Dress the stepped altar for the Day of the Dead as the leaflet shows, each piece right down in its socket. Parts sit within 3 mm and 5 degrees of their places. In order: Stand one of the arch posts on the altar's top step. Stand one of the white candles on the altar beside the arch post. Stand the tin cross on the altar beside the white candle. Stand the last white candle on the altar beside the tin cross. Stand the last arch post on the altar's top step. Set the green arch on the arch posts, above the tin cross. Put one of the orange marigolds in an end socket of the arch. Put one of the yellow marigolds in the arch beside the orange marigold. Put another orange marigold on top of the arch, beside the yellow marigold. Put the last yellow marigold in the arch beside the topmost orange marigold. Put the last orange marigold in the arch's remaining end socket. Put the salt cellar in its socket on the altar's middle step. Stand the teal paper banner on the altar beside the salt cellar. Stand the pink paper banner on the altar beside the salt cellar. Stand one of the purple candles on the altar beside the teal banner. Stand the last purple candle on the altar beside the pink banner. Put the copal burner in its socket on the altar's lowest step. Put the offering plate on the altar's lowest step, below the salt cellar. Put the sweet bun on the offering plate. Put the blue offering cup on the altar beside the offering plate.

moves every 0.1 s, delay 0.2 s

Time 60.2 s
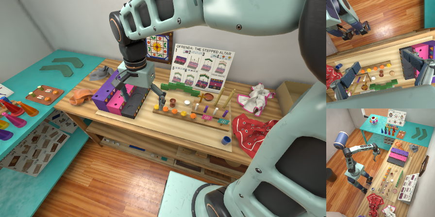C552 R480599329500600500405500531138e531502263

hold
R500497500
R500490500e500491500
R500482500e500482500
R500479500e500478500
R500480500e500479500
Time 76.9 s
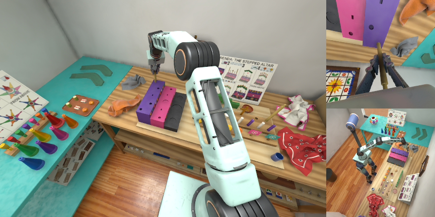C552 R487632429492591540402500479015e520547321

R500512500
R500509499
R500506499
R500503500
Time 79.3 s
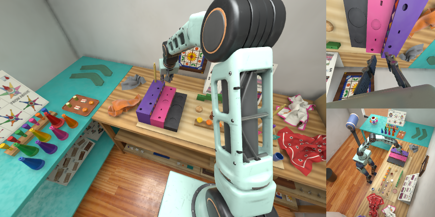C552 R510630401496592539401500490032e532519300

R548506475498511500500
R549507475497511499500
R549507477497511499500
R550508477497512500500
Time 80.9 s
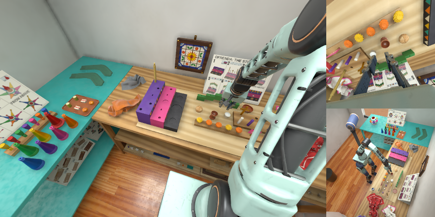C552 R597646361515596524415500552032e561516291

R545518486
R540521488
R528523494
R515524501
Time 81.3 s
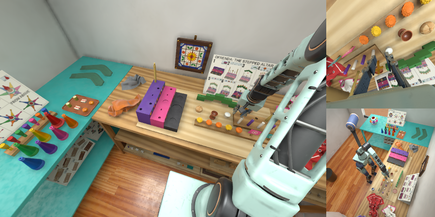C552 R619655354516596521419500558032e574521292

R506523504
R504521504
R503515503
R502508502
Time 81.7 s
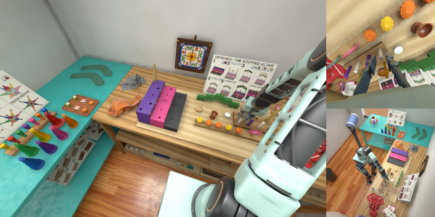C552 R624665354516596521419501558032e580529297

R500503501
R500501500
hold
hold
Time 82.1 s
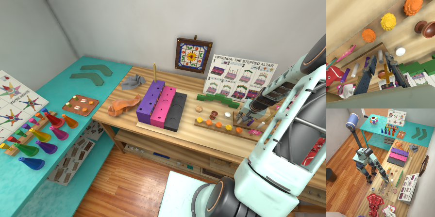C552 R624668355516596522419501558032e581530298

hold
hold
hold
R500500500500501500468
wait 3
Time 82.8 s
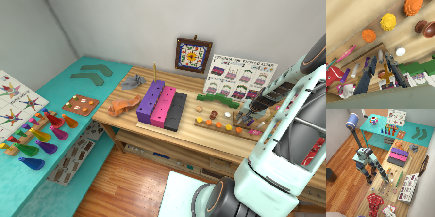C552 R624668355516596522419501559025e581530298

hold
hold
R500497500
R500492500
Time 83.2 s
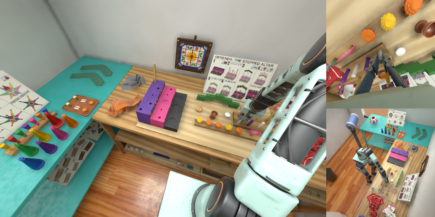C552 R624668355516596521419501559015e581530298

R499485501
R497478502
R489476505500499500500
R476477510500497500500
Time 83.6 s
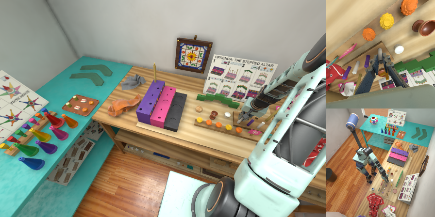C552 R624662355517596522419501559015e578527296

R464479515500496500500
R457481518500494500500
R455483519499493500500
R453484520499491501500
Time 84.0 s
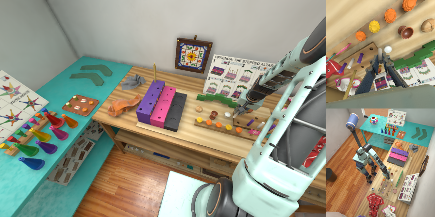C552 R610652361515596523416501554015e568520295

R453485520500491501500
R453486520500490500500
R454487520500489500500
R453488521500489501500e488497499
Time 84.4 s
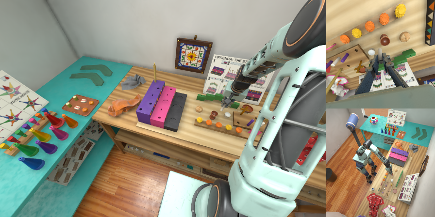C552 R587645371512596524408501539015e558517295

R452488520500489501500e489498500
R452488520500489500500
R452489521501489500500
R452490521501489501500
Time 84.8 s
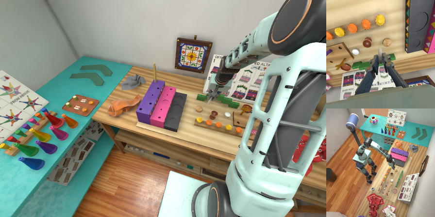C552 R566639380507596526403501524015e551516295

R453490520500488501500
R452490520500488500500
R452491520500489500500
R452492521500489501500
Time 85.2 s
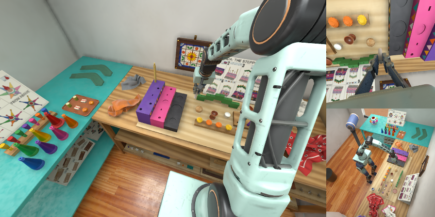C552 R547635388503596527400501508015e545517298

R452492521501490501500
R452493520501490500500
R452493520501491500500
R452494520500491500500
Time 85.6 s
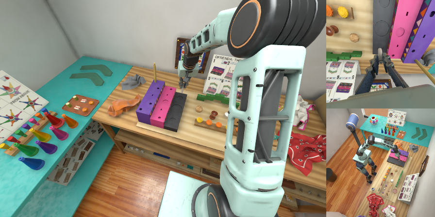C552 R523631398498596527400501491015e539521303

R452496521500492501500
R451498521501494501500
R454501519501496500500
R460504517
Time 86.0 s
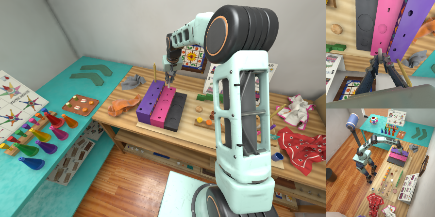C552 R505630406495596526402500481015e531529310

R472508512
R486513506
R495513502
R500510500
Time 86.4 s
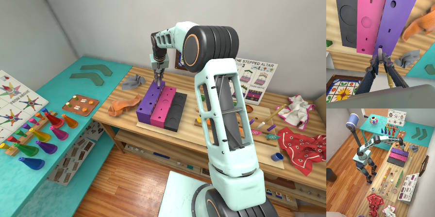C552 R492634412495596526402501480015e524537315

R501506500
R501503500
hold
hold
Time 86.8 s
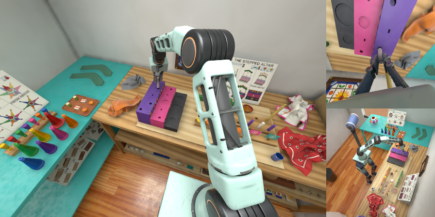C552 R492636412495596527402500480015e524538316

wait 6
R500502499
R500503499
R500504499
R500505500
R500506500
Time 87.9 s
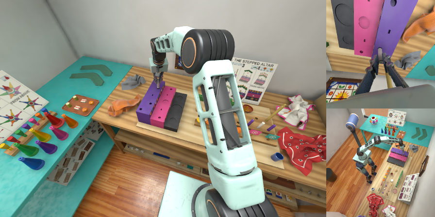C552 R492637411495596527402500480015e524538316

R500506500
R500508500
R500510500
R500508500
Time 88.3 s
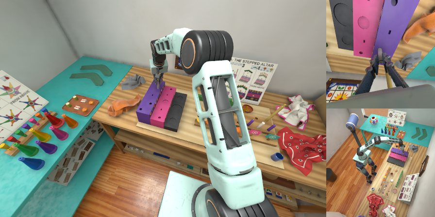C552 R492640411495596527402501480015e523539317

R500504500
hold
hold
hold
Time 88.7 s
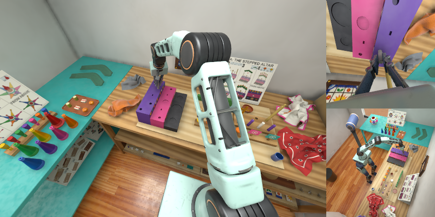C552 R492642412495596527402501480015e523540317

R500501500499500500517
hold
hold
hold
hold
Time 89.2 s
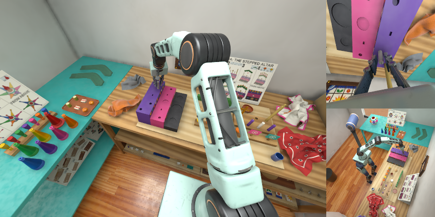C552 R492643411495596526402500480032e523541317

hold
R500497499
R500491497
R501484495
R503479493
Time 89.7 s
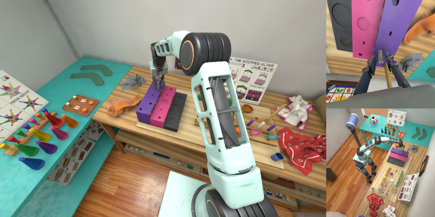C552 R492641411495596526402500480032e523539317

R512479491500500500500
R525484489
R537489486500502500500
R545493484500504500500
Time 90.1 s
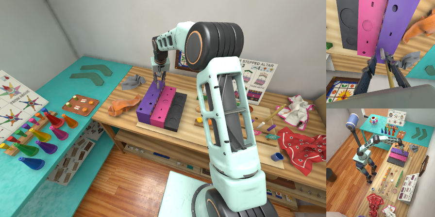C552 R500632406495596527402501480032e527532312

R550496483499505500500
R551498484499505500500
R552500485499505500500
R551500485500506500500
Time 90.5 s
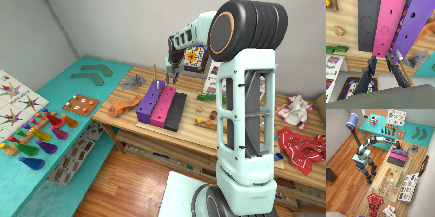C552 R519631400496596527401500486032e537523305

R551501485500507500500
R551502484499507500500
R552503485499507499500
R553503485499507499500
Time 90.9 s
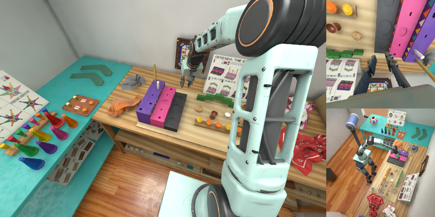C552 R544631392499596527400500497032e546518299

R552503485500507500500
R551504486500507500500
R551505486500507499500
R552505486500508499500
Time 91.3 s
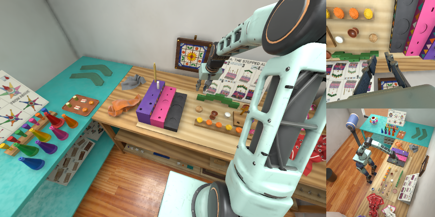C552 R564633387502596527400500506032e554517295

R551506485499507500500
R551506486499507500500
R552507486500507500500
R551507486500506500500
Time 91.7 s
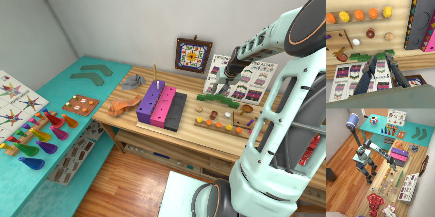C552 R587635380505596526402500517032e562517293

R552508486500506499500
R551509487500506499500
R551510488500505500500
R551511488500504500500
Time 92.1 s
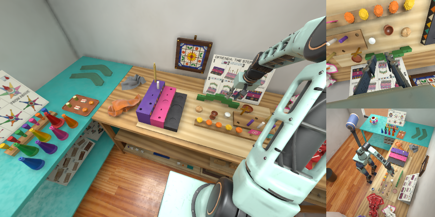C552 R612639373507596526404500527032e572520292

R548514489500503500500
R542516491
R531519496
R517522501
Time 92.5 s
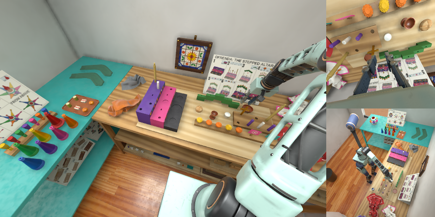C552 R630644369507596525405499530032e584527292

R507522505
R503520506
R501517504
R501512503
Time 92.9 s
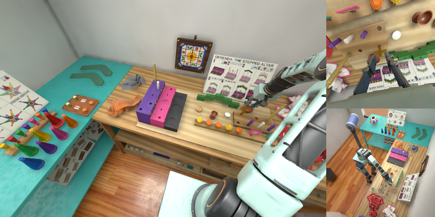C552 R635654371508596525405500530032e589534296

R500505502
R500502501
hold
R500500500
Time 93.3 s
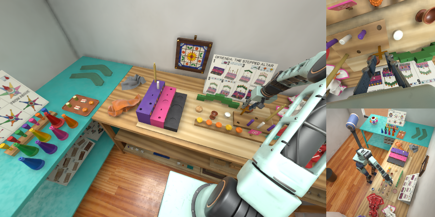C552 R635657372508596525405500530032e589536297

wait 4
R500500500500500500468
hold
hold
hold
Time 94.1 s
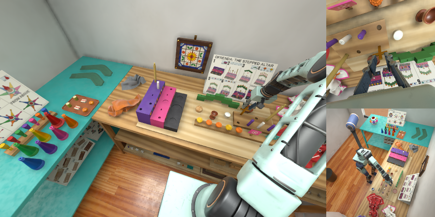C552 R635657372508596526405500530018e589536297

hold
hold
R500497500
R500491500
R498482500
